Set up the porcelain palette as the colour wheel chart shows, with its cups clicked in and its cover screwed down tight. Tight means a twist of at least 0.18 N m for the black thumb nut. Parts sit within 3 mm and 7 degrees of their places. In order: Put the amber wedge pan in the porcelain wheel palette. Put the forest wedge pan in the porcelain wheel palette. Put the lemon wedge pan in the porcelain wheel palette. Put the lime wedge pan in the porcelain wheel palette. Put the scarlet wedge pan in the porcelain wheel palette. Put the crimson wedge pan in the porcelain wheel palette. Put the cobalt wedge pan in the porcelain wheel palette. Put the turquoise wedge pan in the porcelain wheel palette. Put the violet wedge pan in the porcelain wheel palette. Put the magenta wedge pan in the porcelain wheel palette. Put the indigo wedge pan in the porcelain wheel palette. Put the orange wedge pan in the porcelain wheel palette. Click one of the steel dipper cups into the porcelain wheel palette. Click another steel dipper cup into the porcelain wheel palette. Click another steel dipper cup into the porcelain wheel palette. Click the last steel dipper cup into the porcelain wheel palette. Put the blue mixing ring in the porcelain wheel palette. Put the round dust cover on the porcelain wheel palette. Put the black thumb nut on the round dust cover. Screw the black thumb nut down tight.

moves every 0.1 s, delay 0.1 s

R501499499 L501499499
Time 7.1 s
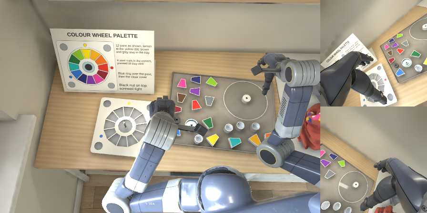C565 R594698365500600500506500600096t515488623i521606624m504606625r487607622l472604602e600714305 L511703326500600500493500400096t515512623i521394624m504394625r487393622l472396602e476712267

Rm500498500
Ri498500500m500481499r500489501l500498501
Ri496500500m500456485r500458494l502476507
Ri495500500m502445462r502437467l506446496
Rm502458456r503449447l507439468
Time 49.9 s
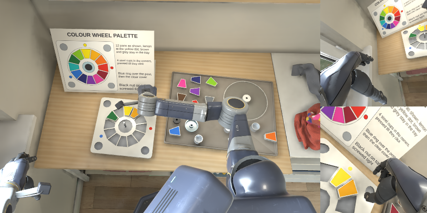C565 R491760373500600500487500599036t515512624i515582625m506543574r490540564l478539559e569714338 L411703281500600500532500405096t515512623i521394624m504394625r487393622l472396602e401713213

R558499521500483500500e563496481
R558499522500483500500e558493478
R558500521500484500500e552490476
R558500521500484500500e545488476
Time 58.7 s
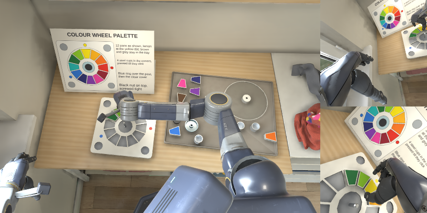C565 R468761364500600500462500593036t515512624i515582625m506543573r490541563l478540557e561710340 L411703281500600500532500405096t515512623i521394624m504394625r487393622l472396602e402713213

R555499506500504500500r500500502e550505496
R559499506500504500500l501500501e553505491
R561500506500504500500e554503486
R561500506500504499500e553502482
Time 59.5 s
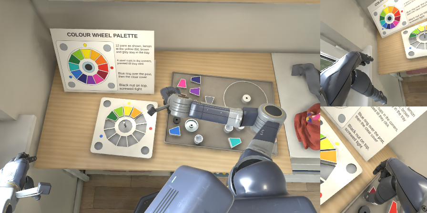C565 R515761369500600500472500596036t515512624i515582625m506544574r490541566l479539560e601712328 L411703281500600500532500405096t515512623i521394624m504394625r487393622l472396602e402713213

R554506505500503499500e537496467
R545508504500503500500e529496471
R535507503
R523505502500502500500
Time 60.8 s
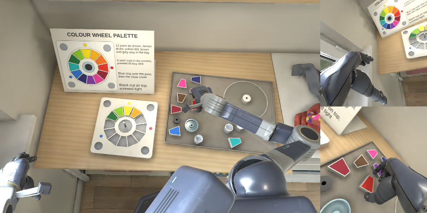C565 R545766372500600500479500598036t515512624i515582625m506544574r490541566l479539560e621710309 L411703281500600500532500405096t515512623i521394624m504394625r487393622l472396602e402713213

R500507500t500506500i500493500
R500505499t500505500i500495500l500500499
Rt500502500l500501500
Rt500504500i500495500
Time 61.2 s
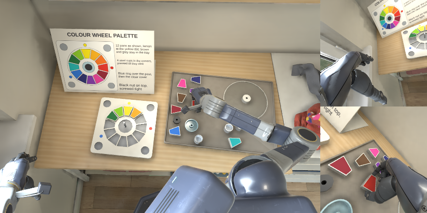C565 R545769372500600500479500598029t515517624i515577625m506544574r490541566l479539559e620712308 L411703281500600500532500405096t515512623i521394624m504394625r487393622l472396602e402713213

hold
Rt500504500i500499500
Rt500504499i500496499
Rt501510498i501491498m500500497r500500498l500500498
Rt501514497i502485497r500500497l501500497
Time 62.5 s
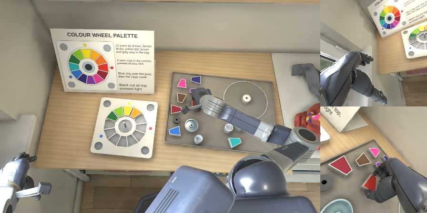C565 R545767372500600500479500598025t515519624i515574625m506544566r490540559l479540554e620711309 L411703281500600500532500405096t515512623i521394624m504394625r487393622l472396602e402713213

R499476499
R495479497500497500500m500501498r499501498l500501498
R488489494500492500500
R478497490500486500500
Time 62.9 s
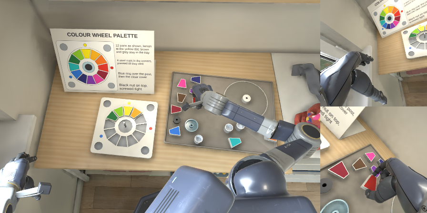C565 R544760371500600500477500597025t515519624i515574625m506544564r490541557l478541552e621707311 L411703281500600500532500405096t515512623i521394624m504394625r487393622l472396602e401713213

R467500484500480500500
R456500479500474500500e487492521
R448499476500469500500e482489527
R444499474500466500500e475488531
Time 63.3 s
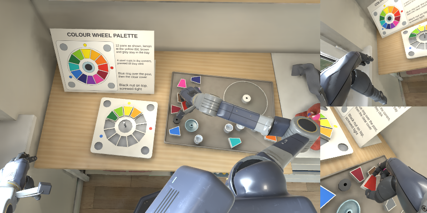C565 R527759364500600500445500584025t515519624i515574625m506545563r490542556l478542551e616703320 L411703281500600500532500405096t515512623i521394624m504394625r487393622l472396602e401713213

R442499473500465500500e469489533
R443499474500466501500e464490532
R444499475500467501500e460491530
R450499478500470501500e460491526
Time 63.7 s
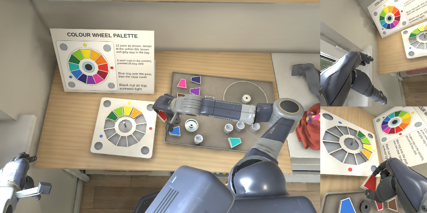C565 R505759354501600500414501551025t515519624i515574625m506545563r490542556l478542551e605700331 L411703281500600500532500405096t515512623i521394624m504394625r487393622l472396602e401713213

R459499481500475501500e463493520
R471502486500482501500
R483507491500489501500
R492510495500495501500
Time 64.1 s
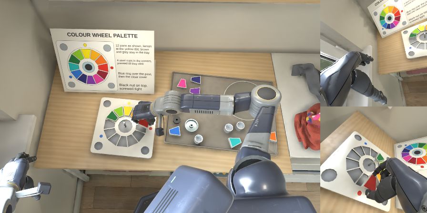C565 R486759346501600500401500516025t515519624i515574625m506545563r490542556l478542551e589697340 L411703281500600500532500405096t515512623i521394624m504394625r487393622l472396602e402713213

R498511498
R500510499
R501507499500500500500
R501503500
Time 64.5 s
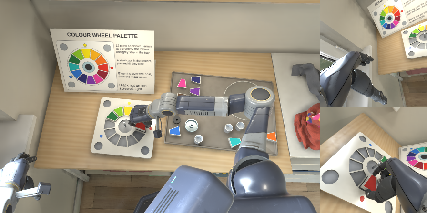C565 R484765345500600500401500511025t515519624i515574625m506545563r490542556l478542551e587700340 L411703281500600500532500405096t515512623i521394624m504394625r487393622l472396602e402713213

hold
hold
R501500499
R501501499500499500500
R501503499
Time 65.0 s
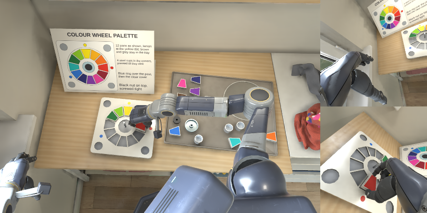C565 R484765345500600500401500511025t515519624i515574625m506545563r490542556l478542551e587701340 L411703281500600500532500405096t515512623i521394624m504394625r487393622l472396602e402713213

R501505500
R501505500
R501503499
R501501499
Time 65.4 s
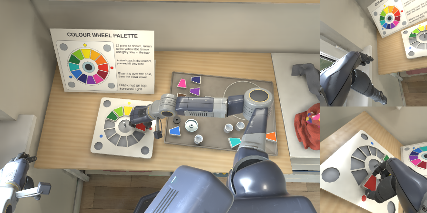C565 R484767345500600500401500510025t515519624i515574625m506545563r490542556l478542551e587702339 L411703281500600500532500405096t515512623i521394624m504394625r487393622l472396602e402713213

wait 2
R501501499t501507499i501493499
Rt500499500i500499500
Rt500499500i500502500
Rt500498500i500503500
R501496500t500497500i500505500
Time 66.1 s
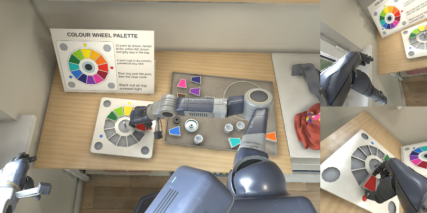C565 R484768345500600500401500510028t515517624i515574625m506545563r490542556l478542551e587702339 L411703281500600500532500405096t515512623i521394624m504394625r487393622l472396602e402713213

R501490500t500495500i500506500m500499503r500499502l500499501
R501483499m500500506r500499506l500500503e501489503
R502481499t500498500i500502500m500500506r500499505l500499504e502488503
R506487502m500500506e505491501
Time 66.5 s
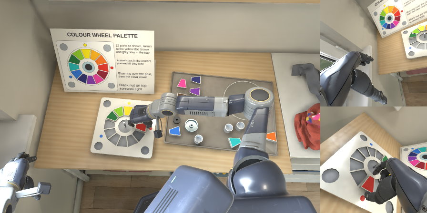C565 R484763345500600500401500510035t515513624i515581625m506544567r490541560l478541553e587698340 L411703281500600500532500405096t515512623i521394624m504394625r487393622l472396602e402713213

R512494506t500499500i500501500m500499505r500500502l501497504
R522498511500499500500m500499504r500500502l501498503
R531499516500498500500r500500502l501499503
R540500521m500500501r500500502
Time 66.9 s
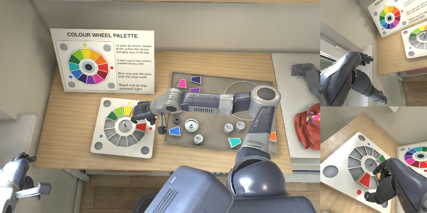C565 R489760348500600500400500510035t515512624i515582625m506543573r490540562l478539557e592697339 L411703281500600500532500405096t515512623i521394624m504394625r487393622l472396602e401713213

R547501524500498500500r500500502l500500502e533502481
R549504525500498500500r500500502e530503480
R547507524500498500500r500500502e524507480
R539508521500498500500e517508484
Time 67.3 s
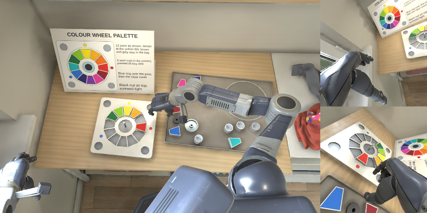C565 R508761358500600500400500507036t515512624i515582625m506543574r490540565l478539559e606699331 L411703281500600500532500405096t515512623i521394624m504394625r487393622l472396602e401713213

R530507516e511506489
R520505510500499499500
R512503505
R506501502
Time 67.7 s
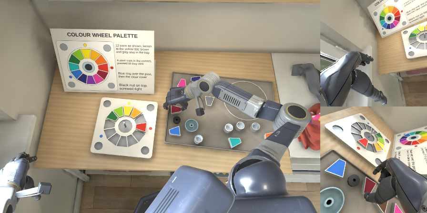C565 R522764365500600500400500505036t515512624i515582625m506543574r490540566l478539560e611701325 L411703281500600500532500405096t515512623i521394624m504394625r487393622l472396602e401713213

R502500500500500500500
hold
hold
R500503500
R500506500t500504500i500496500
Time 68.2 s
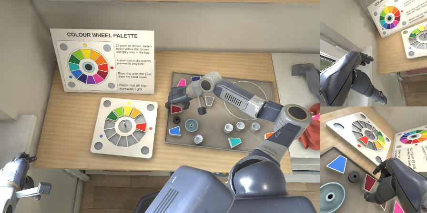C565 R523765366500600500400500504036t515512624i515582625m506543574r490540566l478539560e612702324 L411703281500600500532500405096t515512623i521394624m504394625r487393622l472396602e401713213

R501508499
R501508499t500503500i500497500
Rt500504500i500496500
R500501499t500501500i499500500
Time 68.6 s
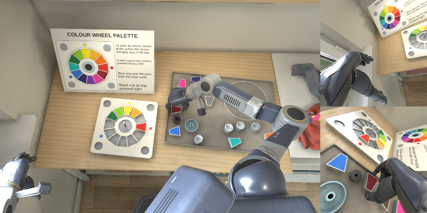C565 R523768366500600500400500505031t515515624i515578625m506543574r490540566l478539560e611704324 L411703281500600500532500405096t515512623i521394624m504394625r487393622l472396602e401713213

hold
Rt500503500i500496500
R501500499t500505500
R501501500i500495500
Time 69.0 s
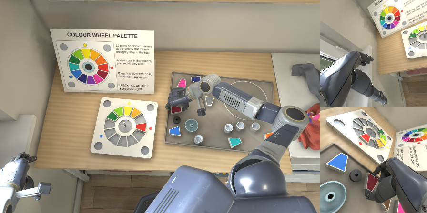C565 R523768366500600500400500504027t515518625i515575626m506543574r490540566l478539560e611704324 L411703281500600500532500405096t515512623i521394624m504394625r487393622l472396602e401713213

Rt500503500i500497500
Rt500507499i501491499m500500499r500500498l501500498
Rt501513497i502486497m500500497r500500497
Rt501514497i502485497l501501497
Rt501516497i502484497m500500497r500500497
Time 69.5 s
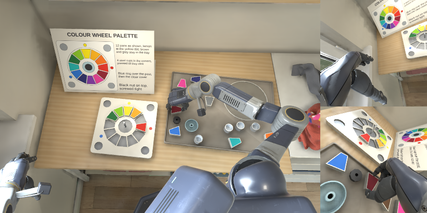C565 R523769366500600500400500504025t515519624i515574625m506543571r490540563l479539557e611704324 L411703281500600500532500405096t515512623i521394624m504394625r487393622l472396602e401713213

Rm500500497r500500497l501501497
Rm500500497
Rm500500497r500500497l500500498
R500499499m500500497l500500498
R500492499
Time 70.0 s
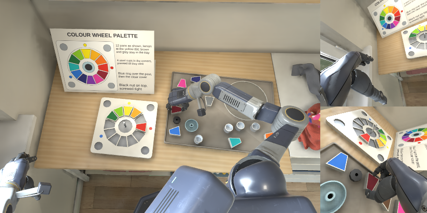C565 R523769366500600500400500504025t515519624i515574625m506543567r490540560l479540554e611704324 L411703281500600500532500405096t515512623i521394624m504394625r487393622l472396602e401713213

R500484499m500500497r500501497l500501498
R500477498500498500500e502486504
R498475497500495500500e500485506
R494483495500490501500m500501499r500501499l500501499
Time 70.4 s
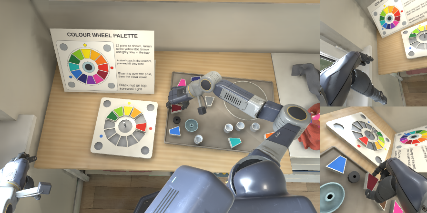C565 R523761366500600500400500502025t515519624i515574625m506543564r490541557l478541552e612699325 L411702281500600500532500405096t515512623i521394624m504394625r487393622l472396602e401713213

R491493493500484501500
R487498491500477500500
R484500488500472499500m500501499r499501499e474501519
R482500486500468500500e469499521
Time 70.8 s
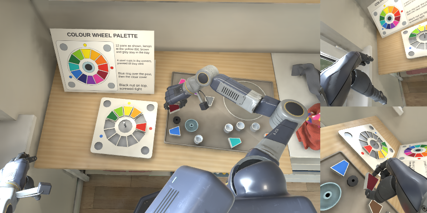C565 R518758363500600500403500474025t515519624i515574625m506544563r490542557l478542551e604700331 L411703281500600500532500405096t515512623i521394624m504394625r487393622l472396602e401713213

R481499485500465500500e465498521
R480499485500464500500e460497521
R480499485500465500500e458496519
R481499485500465500500e456495517
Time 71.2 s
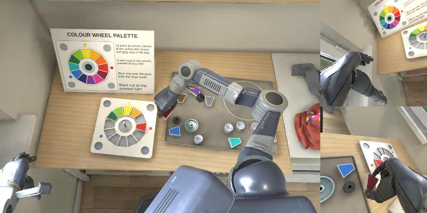C565 R509758357500600500429500429025t515519624i515574625m506545562r489543556l478542551e588699340 L411703281500600500532500405096t515512623i521394624m504394625r487393622l472396602e402713213

R481500485500465500500e454495514
R481500485500465500500e453494511
R481499485500465500500e451494508
R481499485500464500500e451494504
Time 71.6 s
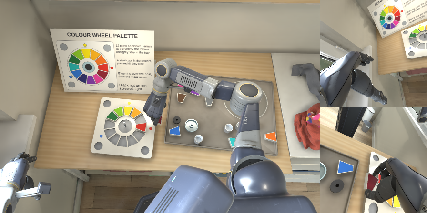C565 R502759351500600500468500405025t515519624i515574625m506545562r489543556l478542551e574697344 L411703281500600500533500405096t515512623i521394624m504394625r487393622l472396602e402713213

R481499486500464500500e450493501
R481500486500465500500e452493497
R481500485500465500500e452492494
R481499485501465500500
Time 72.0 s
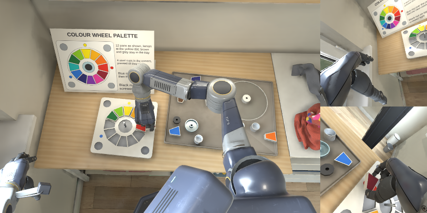C565 R493759345500600499522499402025t515519624i515574625m506545562r489543556l478542551e553694344 L411703281500600500532500405096t515512623i521394624m504394625r487393622l472396602e401713213

R482499486501466500500
R484500487500470500500
R487501489500474500500
R490505492501480500500
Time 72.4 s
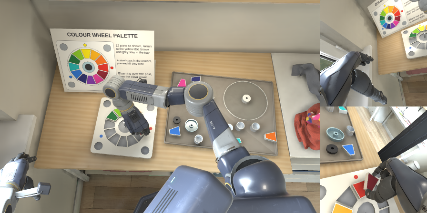C565 R485758339500600499566499425025t515519624i515574625m506545562r489543556l478542551e535692340 L411703281500600500533500405096t515512623i521394624m504394625r487393622l472396602e402713213

R494509494501487500500
R497512496500493500500
R500511498e494502496
R501508499
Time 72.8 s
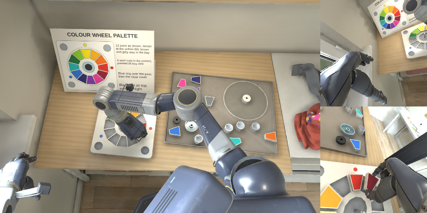C565 R481763337501600500581499442025t515519624i515574625m506545562r489543556l478542551e528693336 L411703281500600500532500405096t515512623i521394624m504394625r487393622l472396602e401713213

R501504500
hold
Rt502516497i501485497
hold
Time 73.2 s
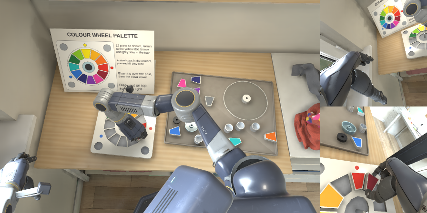C565 R481765337501600500581499441025t515519624i515574625m506545562r489543556l478542551e528693336 L411703281500600500532500405096t515512623i521394624m504394625r487393622l472396602e402713213

hold
R501500499
hold
R501503500
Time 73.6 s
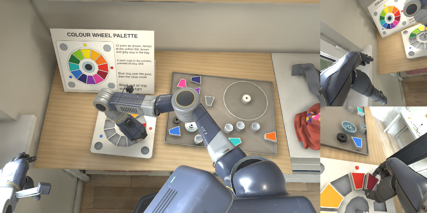C565 R481765337501600500581500441025t516519624i514574625m506545562r489543556l478542551e528693336 L411703281500600500532500405096t515512623i521394624m504394625r487393622l472396602e402713213

R501505500
R501505499
R501503499
R501502499
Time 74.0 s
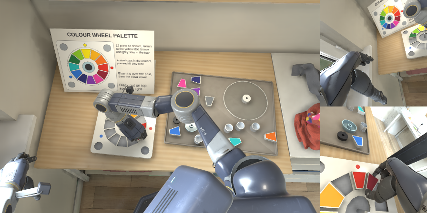C565 R481767337501600500581500441025t516519624i515574625m506545562r489543556l478542551e527695335 L411703281500600500532500405096t515512623i521394624m504394625r487393622l472396602e402713213

hold
hold
hold
Rt500508499i501492499
R501500499t499500500i500499500
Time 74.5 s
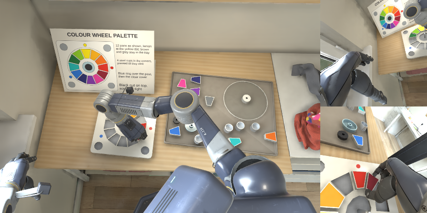C565 R481767337501600500581500441025t516519624i515574625m506545562r489543556l478542551e527695335 L411703281500600500532500405096t515512623i521394624m504394625r487393622l472396602e402713213

Rt500498500i500501500
R501499499t500497500i500503500
R501495500t500497500i500504500
R502489500t500495500i500506500m500499503r500499502l500499501
